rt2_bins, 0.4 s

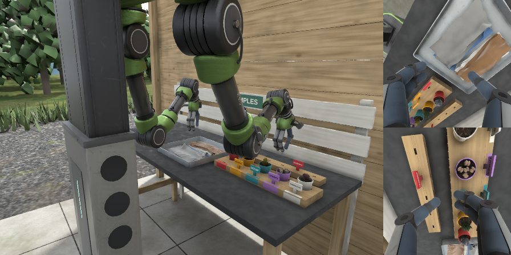R 669 -54 954, -1 0 -100, -100 0 1, 26, tips 0 -22 145, 12 21 147, -12 21 147. L 502 386 992, 0 0 -100, 82 57 0, 79, tips 0 49 145, 12 -47 147, -12 -48 147. Base. Camera -288 -658 1320, 58 78 -25, 80 -60 -1

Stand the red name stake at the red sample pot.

0 163 116 116 128 128 128 203 128 128 128 128 128 128 128 128 128 128 128 128 128 128 128 94 128 128 128 128 128 128 128 128 128 128 128 128
